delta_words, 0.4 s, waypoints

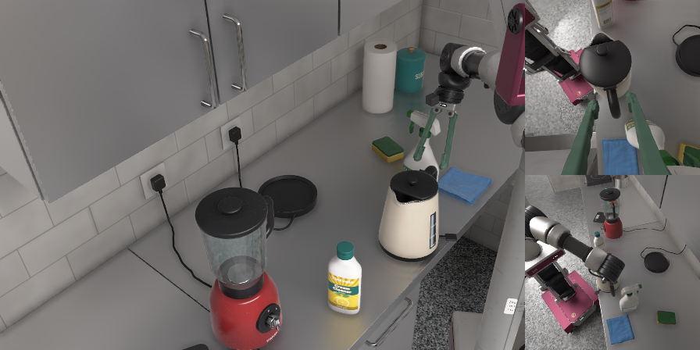R 370 904 1194, -24 92 -31, -79 0 61, 54. Camera 1123, -5 61 79, 100 8 0

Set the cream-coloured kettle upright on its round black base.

R left 12 down 76 near 13 tipaway 0
